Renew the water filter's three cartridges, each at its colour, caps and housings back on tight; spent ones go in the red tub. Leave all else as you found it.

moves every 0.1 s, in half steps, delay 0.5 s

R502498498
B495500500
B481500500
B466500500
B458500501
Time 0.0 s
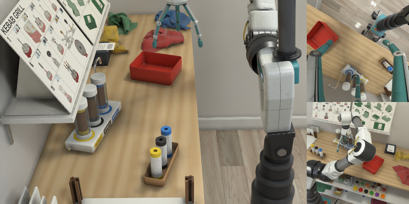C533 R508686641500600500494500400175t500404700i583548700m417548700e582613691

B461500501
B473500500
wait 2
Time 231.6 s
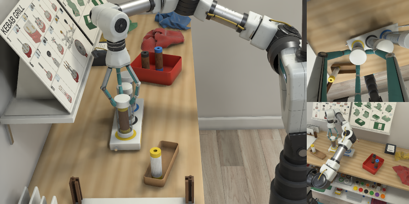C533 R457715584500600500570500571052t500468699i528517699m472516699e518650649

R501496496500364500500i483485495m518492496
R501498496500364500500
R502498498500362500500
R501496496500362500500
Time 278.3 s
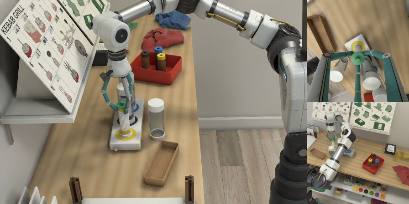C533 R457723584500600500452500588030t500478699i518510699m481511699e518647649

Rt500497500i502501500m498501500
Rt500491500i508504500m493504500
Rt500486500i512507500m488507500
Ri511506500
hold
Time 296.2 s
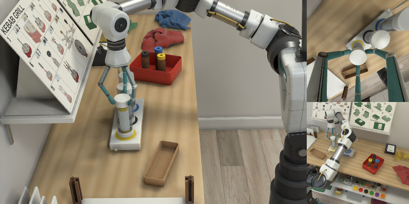C533 R457714584500600500597500523052t500468699i528516699m472517699e519646649

R502498498500636500500
R502498498500636502500m517490495e508478489
R502498498500636500500
R502496498500636500500
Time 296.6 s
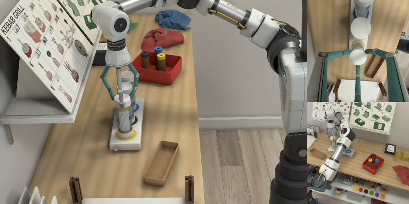C533 R457714584500600500585500448052t500468699i528516699m472517699e521642648

R502498498500628500500
R502498498500592500500i482493495
hold
R502496498500518500500
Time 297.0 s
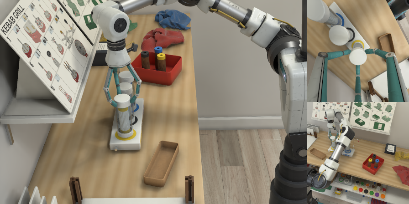C533 R457714584500600500523500403052t500468699i528516699m472517699e522639646

hold
hold
hold
Rt500506499i490496498m508494498
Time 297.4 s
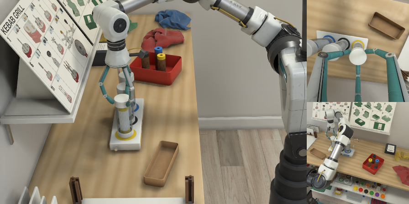C533 R457714584500600500458500409052t500468699i528516699m472517699e524635644

R502496498500496500500t500499500i500500501m500500501
R502496498500486500500i501500500m499500500
R502498498500470500500t500499500i501501500m499501500
R504498497500436500500t500499500i501501499m499501499
R504498497500404502500t500499500
R502498498500382502500t500499500e489520508
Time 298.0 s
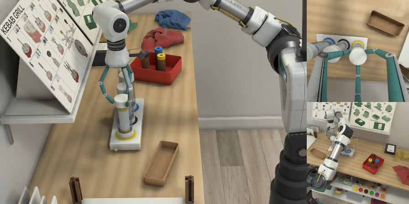C533 R457714584500600500455500411053t500468699i528516699m472517699e524635644

R502498498502372500500i501500500
R502498498502368500500
R502498498502368500500t500499500i501501500m499500500
R504498497500368500500
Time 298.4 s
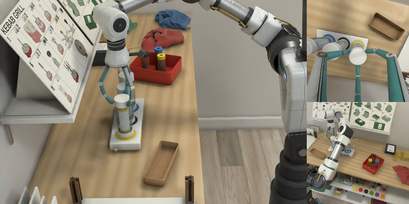C533 R457714584500600500470500405057t500465699i530517699m470518699e523636645

R504498497500368500500m499500501
R502498498500368500500e493520509
R502498498500368500500
R502498498500368500500i500500501
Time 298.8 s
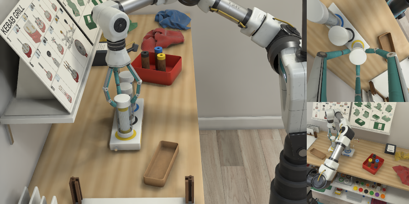C533 R457714584500600500539500408059t500464699i531517699m469518699e522639646

R504498497500368500500
R504500497500368500500
R502498498500366500500
R502496498500366500500
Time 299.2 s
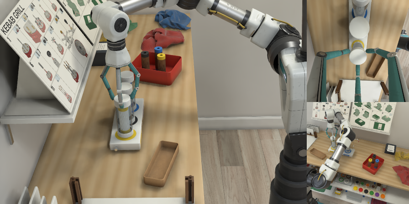C533 R457714584500600500592500461060t500464699i532518699m468518700e520643648

R502498498500368502500e492516501
R502498498500368502500
R504498497500368500500
R504498497500368500500
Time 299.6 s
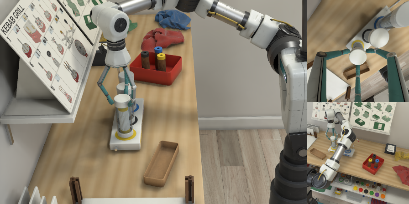C533 R457714584500600500593500536061t500464699i532518700m468518700e519646649

R502498498500368500500
R502498498500368500500
R502498498500368500500e494514499
R504498497500368500500
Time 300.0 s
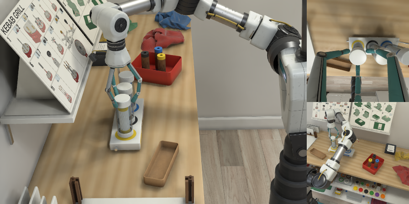C533 R457714584500600500542500591060t500464699i532518700m468518700e518649649

R502498498500374500500
R502498498500410500500
R502498498
R502498498502482500500
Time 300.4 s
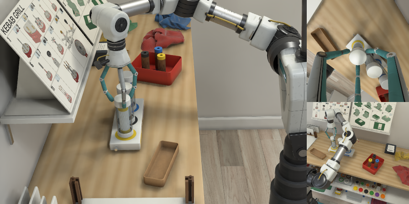C533 R457714584500600500467500594060t500464699i532518700m468518700e517652650

hold
hold
hold
R504498497500502502500t500504501i495497500m505497500
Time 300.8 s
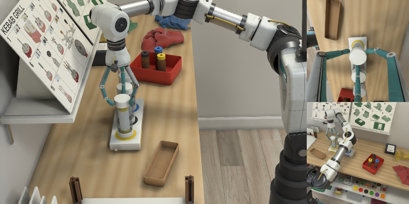C533 R457714584500600500414500551060t500464699i532518700m468518700e516654650

R504498497500504502500
R504498497500510500500t500505500i495497500m505497500
R502498498500520500500t500503499i496498499m504498499
R502498498500544500500t500508498i489494497m510493497
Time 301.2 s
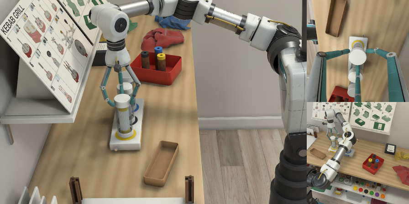C533 R457714584500600500410500543060t500464699i532518700m468518700e516654650

R502498498500568500500t500513497i482491495m517489495
R502498498500596500500t500515496i480490494m518488494
R502498498500618500500m518489495e506486499
R502496498500630502500
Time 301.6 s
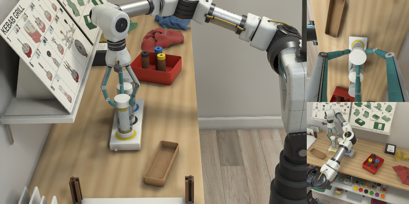C533 R457714584500600500411500546055t500467700i529516700m471517700e516654650

R504496497500636502500t500513497i481491495
R504498497500638502500
R502498498498638500500
R504496497500638500500
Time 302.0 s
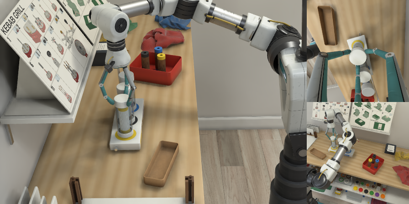C533 R457714584500600500437500578052t500468699i528516699m472517699e516653650

R504496497500638500500e505486495
R504496497500638500500
R504498497500638502500
R504498497500638502500
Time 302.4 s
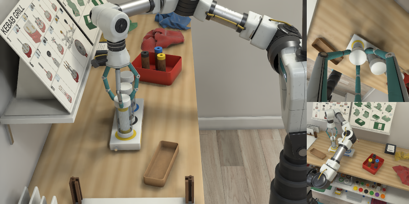C533 R457715584500600500511500599052t500468699i528516699m472517699e517650650

R504496497500638500500i480492495m517488495e507482493
R502498498500638500500
R504496497500638500500
R503498495500638500500
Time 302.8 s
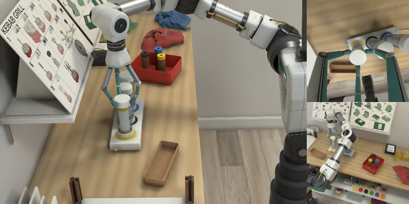C533 R457715584500600500579500562052t500468699i528516699m472517699e518648649

R503496495500636502500
R501496496500636500500e508480489
R501496496500638500500
R502496498500638500500
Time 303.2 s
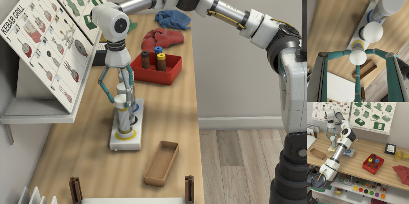C533 R457715584500600500599500487052t500468699i528516699m471516699e520645648

R502498498500638502500
R502498498500638502500
R502496498500630500500m518490495
R502496498500594500500
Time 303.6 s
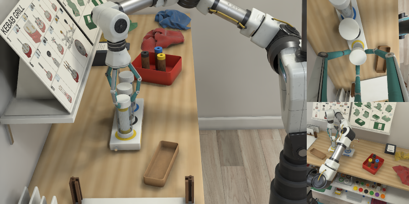C533 R457715584500600500560500420052t500468699i528516699m471516699e521641647

hold
R502496498
hold
R502496498500502500500
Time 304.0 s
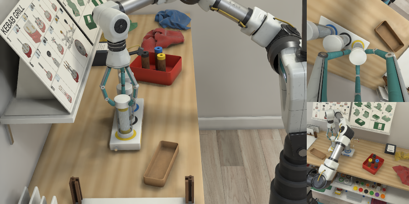C533 R457715584500600500485500401052t500468699i528516699m471516699e523637645

hold
hold
hold
R502496498500498500500t500507499i490496498m509495498
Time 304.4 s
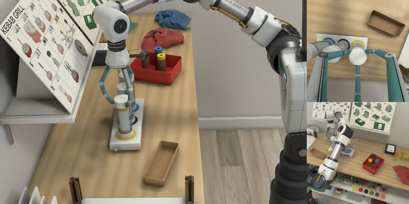C533 R457715584500600500455500411052t500468699i528516699m472516699e524636644

R502496498500496500500t500499500i500500501m500500501
R502496498500486500500i501500500m499500500
R502498498500472500500t500499500i501501500m499501500
R502498498502436500500t500499500i501501499m499501499
R502498498502402500500t500498500i502501500m499502500e490518503
